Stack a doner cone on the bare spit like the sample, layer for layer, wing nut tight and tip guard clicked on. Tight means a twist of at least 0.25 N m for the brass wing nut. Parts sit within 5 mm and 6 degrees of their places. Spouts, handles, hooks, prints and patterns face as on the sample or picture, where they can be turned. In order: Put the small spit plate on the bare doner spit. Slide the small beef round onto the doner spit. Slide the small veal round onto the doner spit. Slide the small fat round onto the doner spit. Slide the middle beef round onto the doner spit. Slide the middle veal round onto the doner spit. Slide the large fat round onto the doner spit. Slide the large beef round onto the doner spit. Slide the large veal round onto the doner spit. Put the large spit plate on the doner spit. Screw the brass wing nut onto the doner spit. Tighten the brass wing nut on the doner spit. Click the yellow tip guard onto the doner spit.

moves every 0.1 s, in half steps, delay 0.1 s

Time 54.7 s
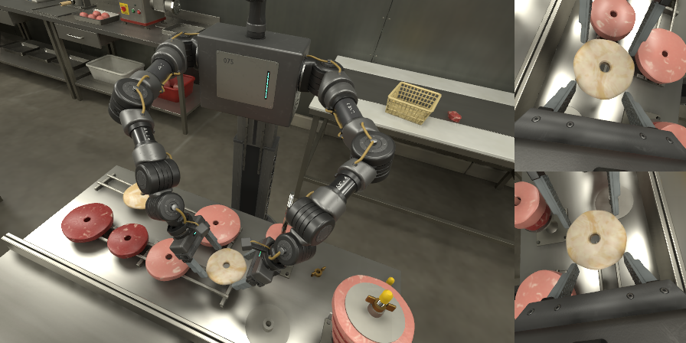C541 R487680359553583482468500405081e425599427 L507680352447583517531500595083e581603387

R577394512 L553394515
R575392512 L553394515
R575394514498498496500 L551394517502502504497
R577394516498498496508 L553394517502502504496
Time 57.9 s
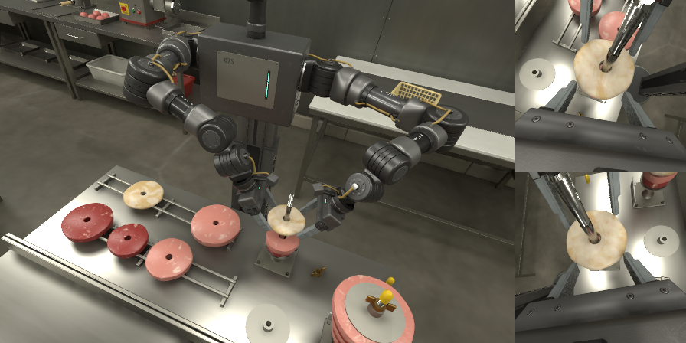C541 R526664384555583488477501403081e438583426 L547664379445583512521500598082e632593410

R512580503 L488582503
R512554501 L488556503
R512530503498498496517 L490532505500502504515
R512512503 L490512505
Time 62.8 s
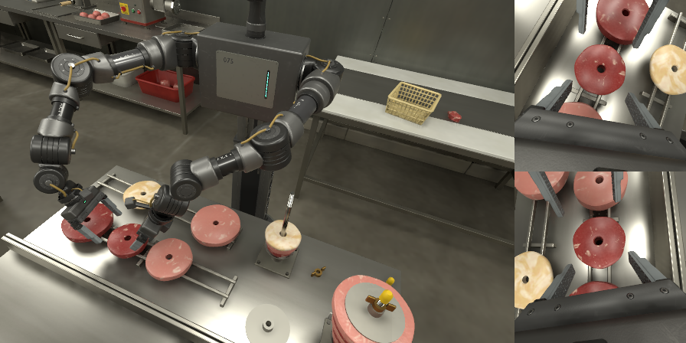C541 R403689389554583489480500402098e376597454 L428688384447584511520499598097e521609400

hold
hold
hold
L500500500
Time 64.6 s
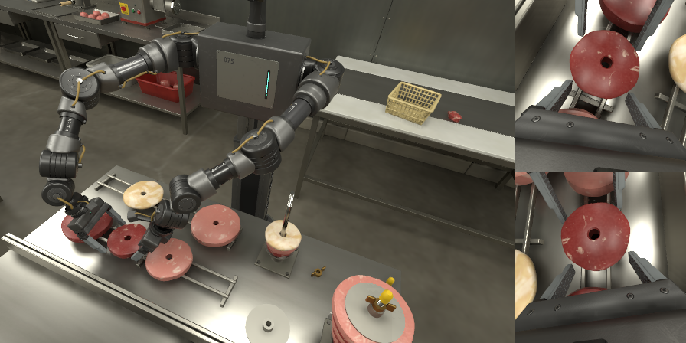C541 R404701388554583489480500402098e379606452 L427701384446584511520500598097e514618407

R508500498 L492500502
R510500499500498500500 L492500502500500500508
R508500498500498500497 L494500502500500500508
L494500502500498502508
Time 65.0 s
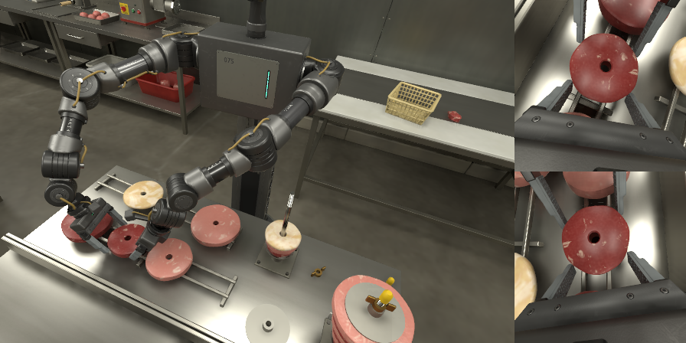C541 R405701388553584489480500402094e380605451 L425701384447584511520500598095e511618409

R508500500
L494500502500500502508
hold
hold
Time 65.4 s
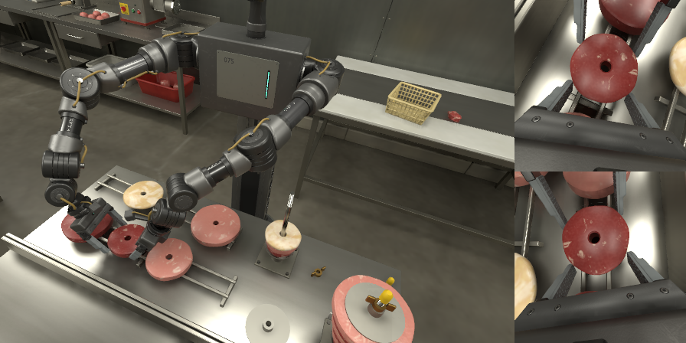C541 R405701388553584489480500402093e380605451 L425701384447584510520500598094e512618409

R508494500 L494496502
R508488500 L494488502
R508474500 L494474502
R510462501 L496458502
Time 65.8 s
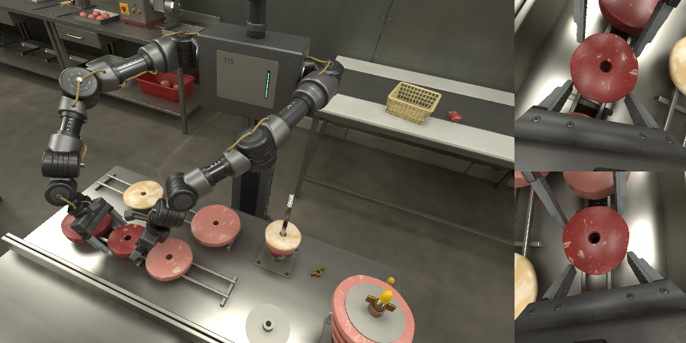C541 R405700388553584489480500402093e379604451 L425701384448585510520500598094e512618409

R524450497 L510446499
R542442492500500498500 L528442493
R569436486 L555436487
R589432481500500498500 L575432482502502502500
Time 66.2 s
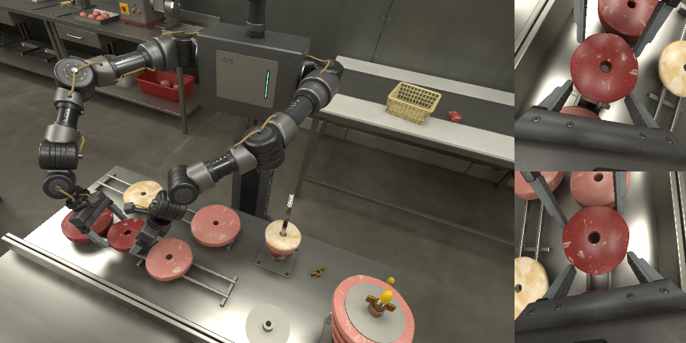C541 R408691387553584489479500402093e378598452 L428692383448585510520501598094e518612402

R603430479 L589426481
R607428482500500498500 L593426483
R605428483 L591426485502502504500
R605426485498500496500 L591426485
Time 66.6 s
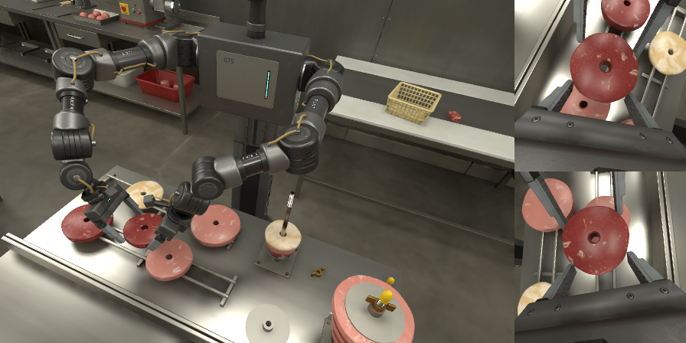C541 R426678383552585489478500402093e381590449 L446679379448585510521501598094e539602391

R605428487 L591426487502502502500
R605428487 L591426487
R607428488498498498500 L591426489502502502500
R609428490 L593428489
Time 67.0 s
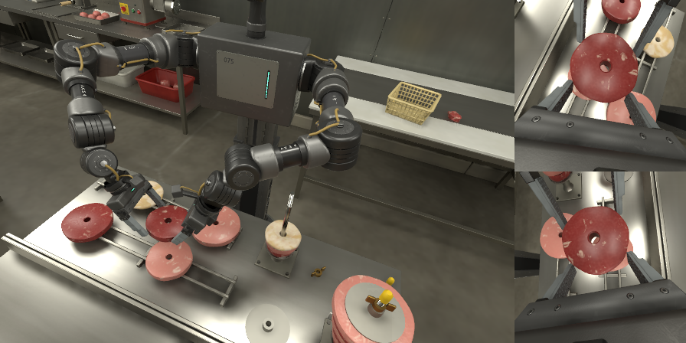C541 R445664380552584488476500403093e387583445 L465665375448584511522501598094e560593386

R609428492498498498500 L595428493502502502500
R608428494 L593428493
R606428494 L592428495
R606430496 L592430497
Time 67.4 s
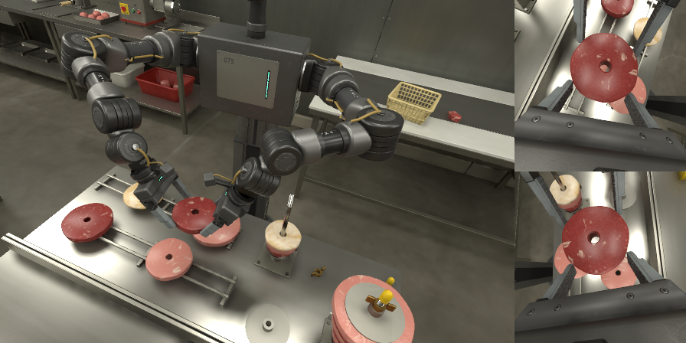C541 R465650377552584487476500403093e397576440 L485651373448584512523501597094e580584387

R608430498498498498500 L594430499
R610432500 L596430499
R612432500 L598432501
R612436504 L598436503
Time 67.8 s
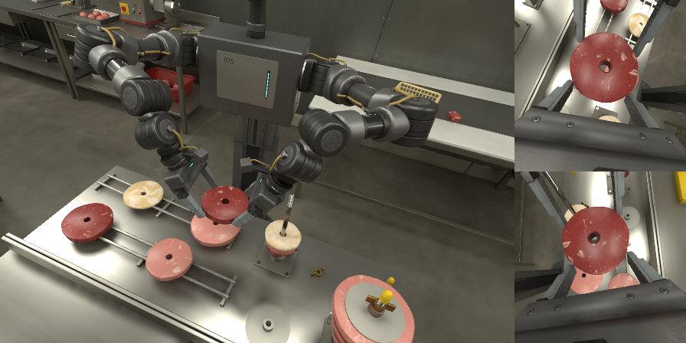C541 R485637376552585487475500403093e410568435 L505637371448584512523501597094e598577392

R614438506 L600440507
R614444510 L600444511
R615454516 L601452517
R611468524 L597466525
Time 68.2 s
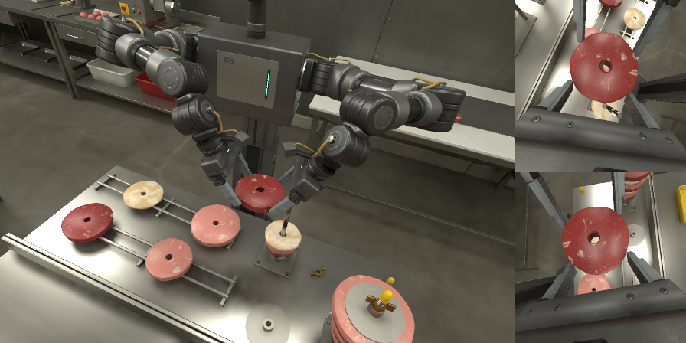C541 R507625376552585487476500403093e427561432 L527626372448584512523501597094e614572400

R595490531498496496500 L580492532
R570512534 L556512535
R541518526 L527518527
R519512515 L505512516
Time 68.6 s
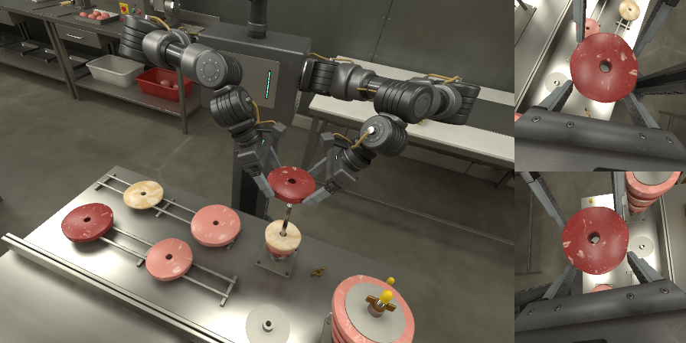C541 R525623381552585488476500403093e439560431 L545623377447584512523501597094e628574409

R508504506
R506502504 L492502504500500500508
hold
L496498504
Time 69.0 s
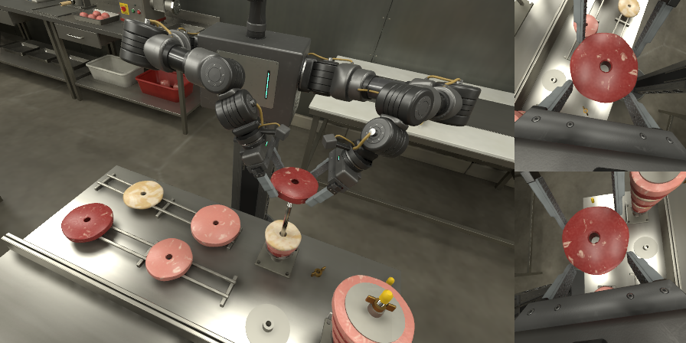C541 R526625383553584488476501403093e439562430 L546625379448585512523500597094e630575411

hold
hold
hold
hold
